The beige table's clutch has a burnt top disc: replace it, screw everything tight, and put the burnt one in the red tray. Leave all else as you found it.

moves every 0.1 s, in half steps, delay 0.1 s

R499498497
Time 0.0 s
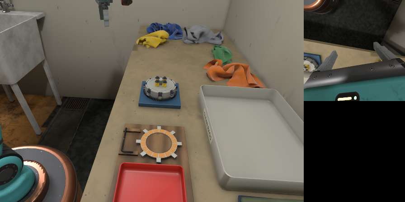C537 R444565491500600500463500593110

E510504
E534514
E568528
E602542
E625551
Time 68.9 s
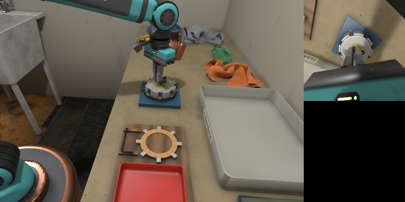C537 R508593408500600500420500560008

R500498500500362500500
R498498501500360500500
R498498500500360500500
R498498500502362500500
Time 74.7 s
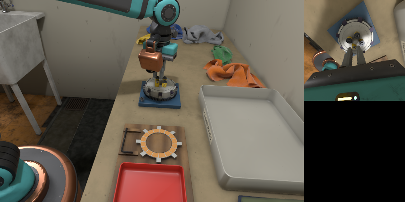C537 R511590411500600500584500446014

R526498523500564500500
R512498511501532499500
hold
hold
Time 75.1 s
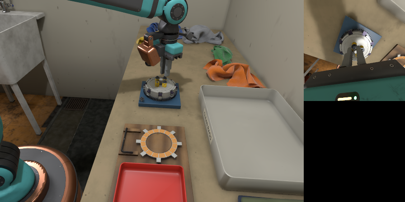C537 R515590415500600499559500419014

hold
R498504499
R498508499
R498512499
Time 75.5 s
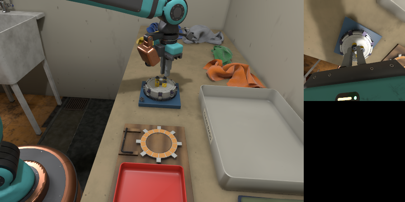C537 R515591415500600500559500419014

R498512499
R498508499
R498506499500494500486
R498502499500456500500
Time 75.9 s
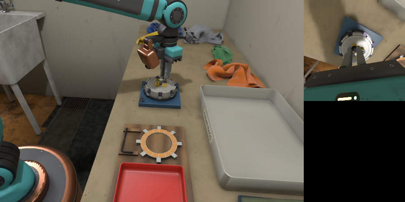C537 R515593415500600500559500419008

R498500499500412500500
R498500499500378500500
R499500499500364500500
R499500498500360500500
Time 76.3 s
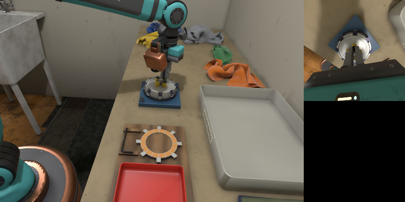C537 R515593415500600500594500466008

R497500499500360500500
R498500498500360500500
R498500498500362500500
R499500498500362500500
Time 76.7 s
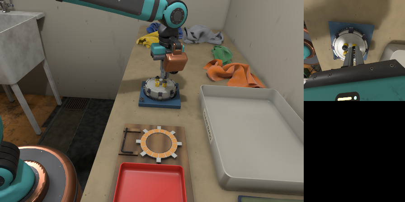C537 R515593415499600500590501545008

R498500499500362500500
R498500499501360498500
R499500498502360499500
R499500498502360499500
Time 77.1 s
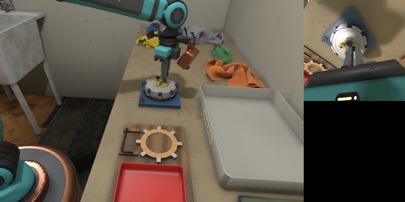C537 R515593415500600500539500592008

R499500498500360500500
R500500500500360500500
R500500500500360498500
R500500500501362498500
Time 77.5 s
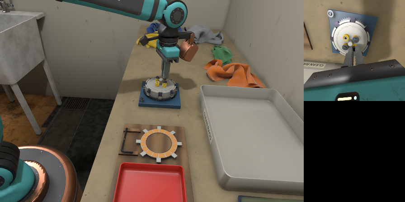C537 R515593415500600499460500592008

R500500500501362498500
R500500500500362500500
R500500500500360500500
R500500500500360500500
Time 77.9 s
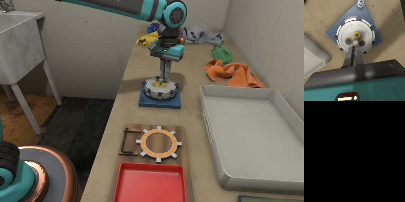C537 R515593414500600500403501525008

R498500501500360500500
R498500500500360500500
R498500500500360500500
R498500499502360501500
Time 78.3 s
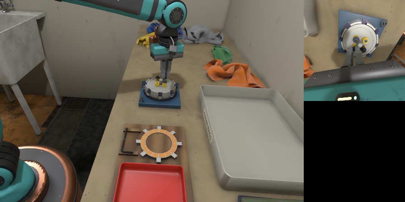C537 R515593415501600500415501447008

R498500499500362500500
R497500500500362500500
R497500499498362501500
R498500501498380501500
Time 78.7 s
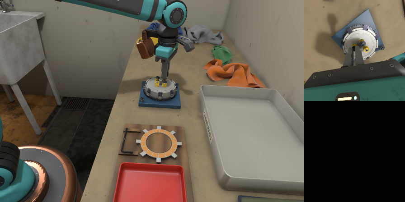C537 R515593415500600501480501402008

R498500500500422500500
R498500500500464500500
hold
hold
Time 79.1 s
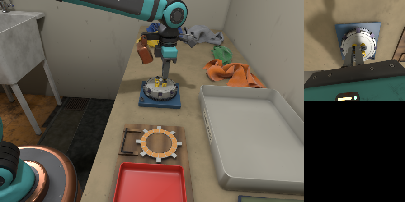C537 R515593415500600500513500401008

hold
R498500500500544500510
R498500500500590500506
R498500500500626500500
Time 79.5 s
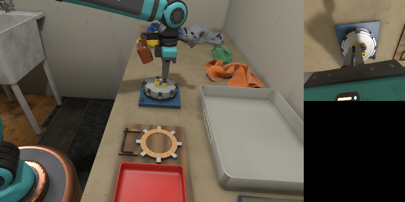C537 R515593415500600500502500400015

R498498498500636500500
R498498499500638500500
R497498499500640500500
R499498498500640500500
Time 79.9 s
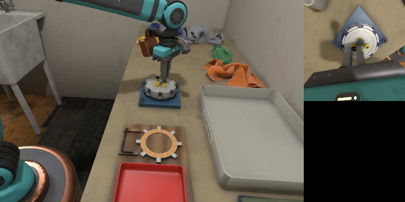C537 R515594415500600500431500428014

R498498499500638500500
R498498499501638498500
R498498499501638498500
R498496500500638498500
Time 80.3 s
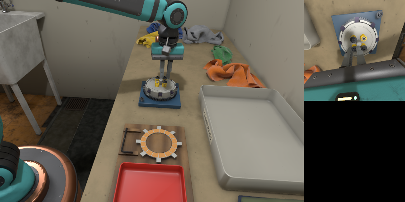C537 R515594415500600500400500501014

R498496500500638500500
R498498501500638500500
R499498498500638500500
R499498499500638500500
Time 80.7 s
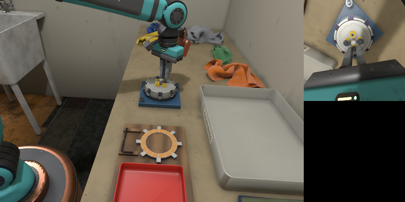C537 R515594415500600500432500573014

R498498499500640500500
R498498499500640500500
R498498500500638500500
R498496500500638500500
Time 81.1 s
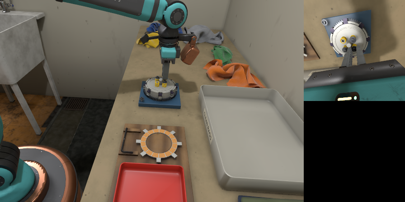C537 R515594415500600500507500600014

R498496500498638500500
R497498499498638501500
R499498498498638501500
R499498499500638500500
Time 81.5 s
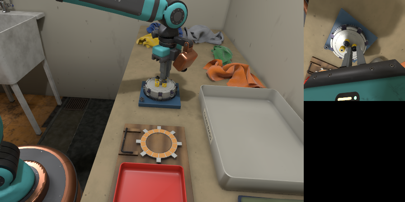C537 R515594415499600500577501564014

R498496499500638500500
R498498499498636499500
R498498500498626500500
R498498500500562500500
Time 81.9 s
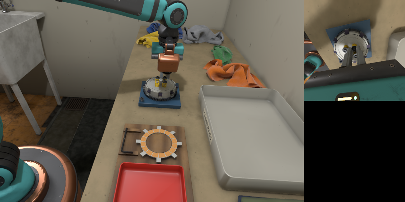C537 R515593414500600500599500488014

R498498500500480500486
R500498500500408500500
R500498500500374500500
R498498500500364500500
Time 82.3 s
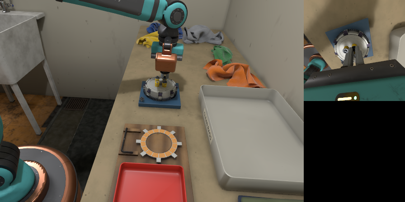C537 R515593415500600500600500499008

R498498500500362500500
R498498499500362500500
R498498499500362500500
R498498499501362498500
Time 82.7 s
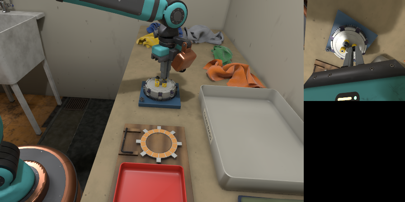C537 R515593415500600499570501571008

R499498498502362499500
R497498499502362499500
R498498499500362500500
R498498500500360500500
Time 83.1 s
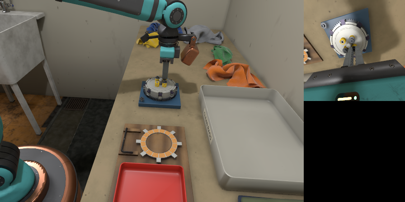C537 R515593415500600500497500600008

R498498500500360500500
R498498499500360500500
R498498499500362500500
R499498499500362500500
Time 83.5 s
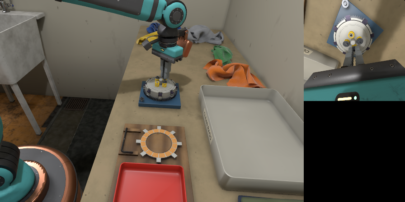C537 R515593415501600500425501566008

R499498498500362500500
R499498498500362500500
R498498500500362500500
R498498500500362500500
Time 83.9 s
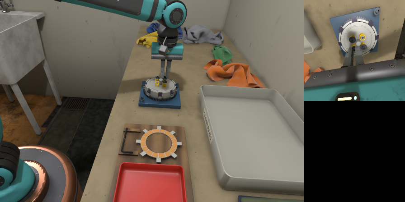C537 R515593415501600500400501491008

R498498500500362500500
R498498499500362500500
R498498499500362500500
R499498499500360500500
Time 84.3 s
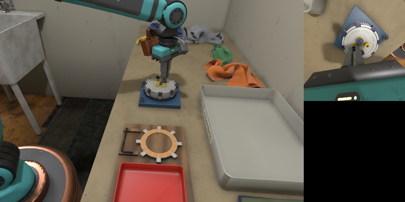C537 R515593415500600501438501421008

R499498498500362500500
R499498498500390500500
R498498500498434500500
hold
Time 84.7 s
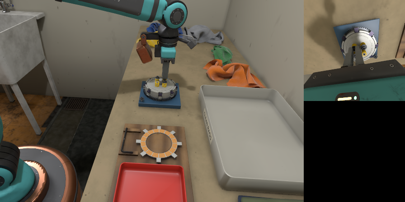C537 R515593415500600501507501400008

R498498500
R498498500500498500500
hold
hold
R498498500500546500510
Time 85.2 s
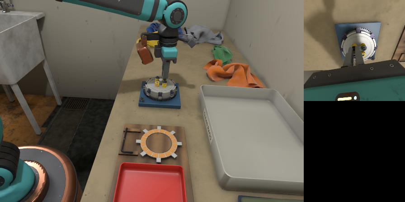C537 R515593415500600500514500401008

R498498500500590500506
R498498500500626500500
R500498498500636500500
R499498498500638500500
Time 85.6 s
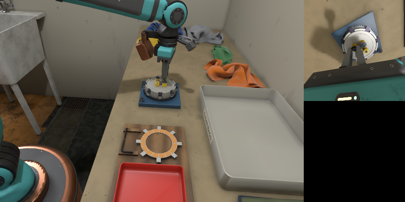C537 R515593415500600500465500406014

R499498498500640500500
R497498500502638499500
R497498500501638498500
R498496499501638498500
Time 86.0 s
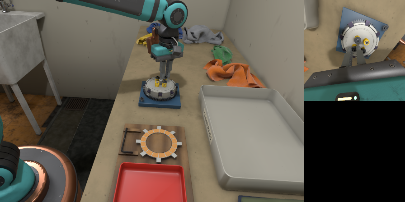C537 R515594415500600500404500471014

R498498499500638500500
R498498500500640500500
R498498498500638500500
R499498498500638500500
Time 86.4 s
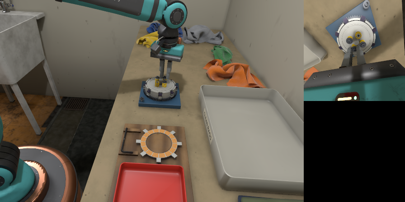C537 R515594415500600500409500541014

R499496498500638500500
R500498500500638500500
R497498500500638500500
R498498499498638499500
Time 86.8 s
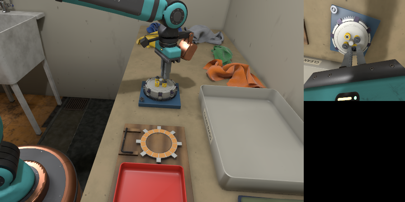C537 R515594415500600500476500597014

R498496500498640500500
R498496500498640500500
R498498500500638500500
R497498499500638500500
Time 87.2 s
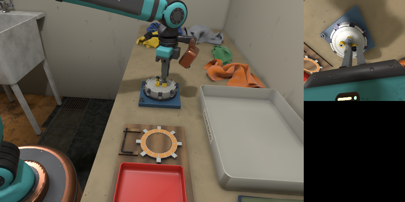C537 R515593415500600500555500584014

R499498498500638500500
R499498499500638500500
R498498499500638500500
R498498499500636500500
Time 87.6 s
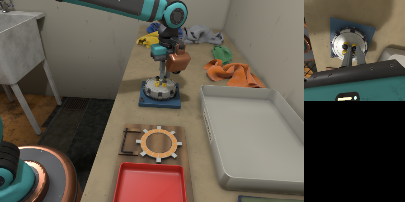C537 R515594414500600500596500528014

R498496500500626500500
R498498500500562500500
R498498500500480500486
R498498501500408500500
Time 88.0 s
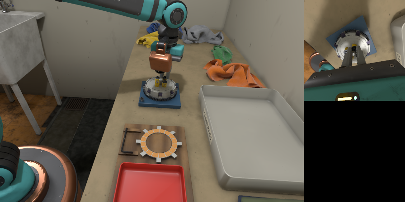C537 R515593415500600500595500469014

R500498500500374500500
R498496500500364500500
R498496500500362500500
R498496499500362500500
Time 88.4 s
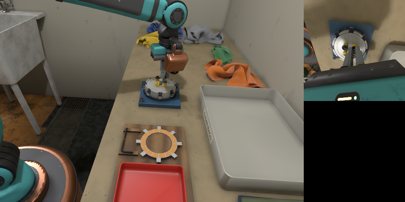C537 R515593415500600500593500538008

R498496499500362500500
R498496499500362500500
R499496498500362500500
R497498499500360500500
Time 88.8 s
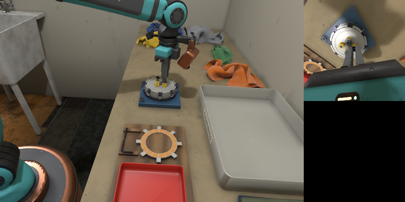C537 R515593415500600499536501593008

R498498499502360499500
R498496500502362500500
R498496500500362500500
R498496499500362500500
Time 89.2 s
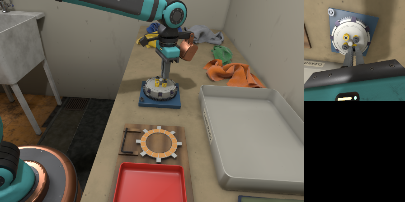C537 R515593415500600500457500590008

R498496499500362500500
R499498499500362500500
R499498498500362500500
R499498498500360500500
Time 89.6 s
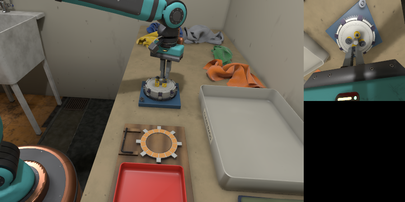C537 R515593415501600500402501521008

R498496498500360500500
R498496500500362500500
R498496500500362500500
R498496499500362500500
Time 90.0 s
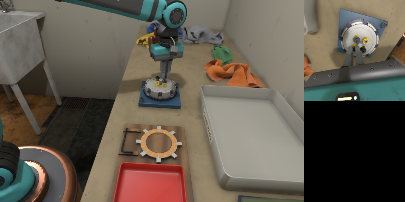C537 R515593415500600500412501452008

R498496499500362500500
R499496499500362500500
R499496498500362500500
R499498498500390500500
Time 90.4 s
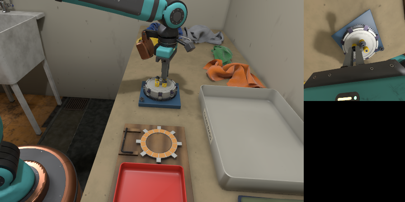C537 R515593415500600501484501401008

R498498500500432500500
hold
hold
hold
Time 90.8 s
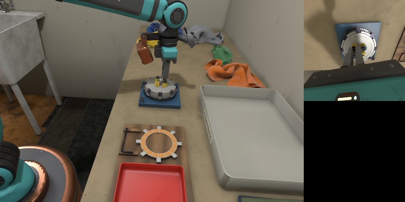C537 R515593415500600500514500401008

R498498500500508500510
R498498500500546500505
R498498500500590500500
R500496498500622500500
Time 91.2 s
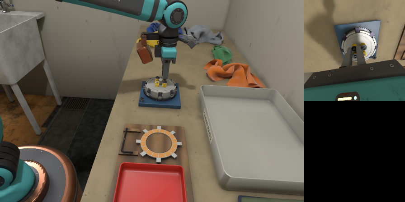C537 R515593415500600500501500400013

R500496498500634500500
R499496498500638500500
R497498499500638500500
R497498500500638500500
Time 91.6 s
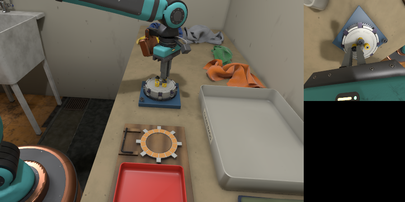C537 R515593415500600500430500428013

R497498500500638500500
R498498499500640500500
R498498499500640500500
R498498500500638500500
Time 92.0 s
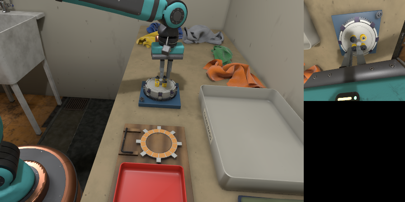C537 R515593415500600500400500501013

R498498500500638500500
R499498498499638498500
R499496498499638498500
R499496499499638499500
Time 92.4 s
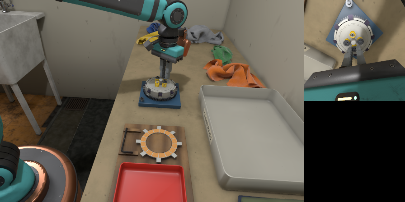C537 R515593415500600500432500574013

R497496500500638500500
R498498499500638500500
R498498500500638500500
R498498500500640500500
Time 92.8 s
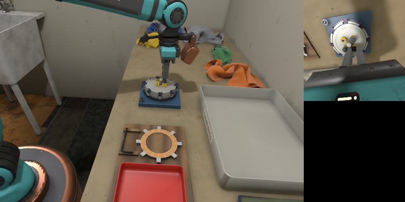C537 R515593415500600500507500600013

R498498500500640500500
R497498499500638500500
R499498498500638500500
R499498499500638500500
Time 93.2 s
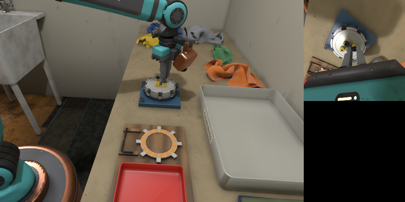C537 R515593415500600500577500563013

R500498500499638502500
R498498499499634502500
R498498500500626500500
R498496500500562500500
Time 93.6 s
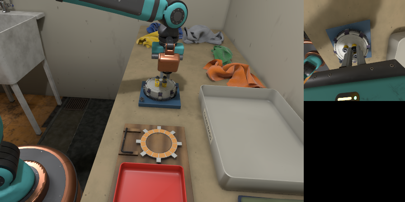C537 R515593415500600500598500480013

R498496500500480500486
R500498500500408500500
R498498499500376500500
R498498498500364500500
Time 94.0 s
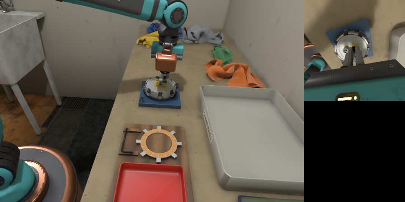C537 R515593415500600500600500499008

R498498500500362500500
R498498499500360500500
R498498499500362500500
R498498499501362498500
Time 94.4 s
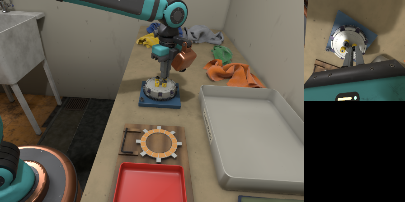C537 R515593415499600500570501571008

R499498498502362499500
R499498498502362499500
R498498499500362500500
R498498500500362500500
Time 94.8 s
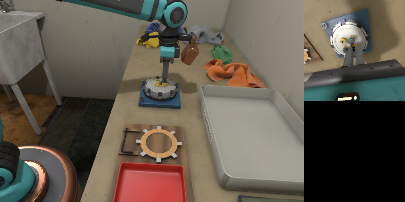C537 R515593415500600500497500600008

R498498500500360500500
R498498499500360500500
R498498499500362500500
R499498499500362500500
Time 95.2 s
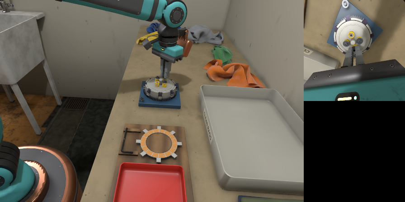C537 R515593415500600500418501558008

R499498498500362500500
R499498498500362500500
R498498500500362500500
R498498500500362500500
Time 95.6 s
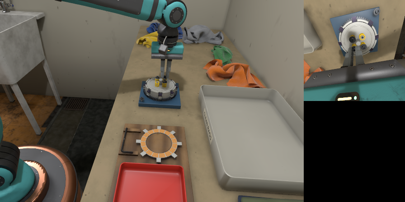C537 R515593415501600500400501491008

R498498500500360500500
R498498499500360500500
R498498499500362500500
R499496499500362500500
